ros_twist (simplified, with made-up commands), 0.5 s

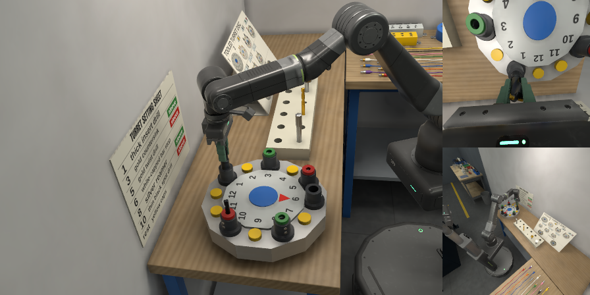R 724 -14 170, 2 0 -100, 39 92 0, 20. Base. Camera 781 919 895, -5 -80 -60, -98 16 -13

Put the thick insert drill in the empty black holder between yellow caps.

twist: {linear: {x: 0.000, y: 0.000, z: -0.019}, angular: {x: -0.01, y: 0.00, z: 0.00}}
gripper: {position: 0.034}
cmd_vel: {linear: {x: 0.000, y: 0.000}, angular: {z: 0.000}}
